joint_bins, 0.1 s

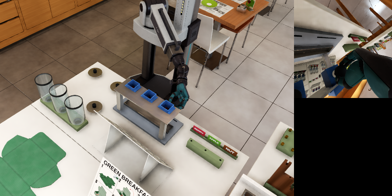R joints -60 73 49 -80 -26 -29, 500 526 924, 100 1 0, -1 83 -55, 32, tips 16 20 122, 23 67 123, 6 68 123, -8 29 64, -17 31 56. Torso joints 654. Base. Camera 1425 1010 2067, -55 -40 -73, -64 77 6

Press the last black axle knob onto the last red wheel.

128 128 129 125 128 131 48 128 128 128 128 128 128 128 128 128 128 128 128 128 128 128 128 128 128 128
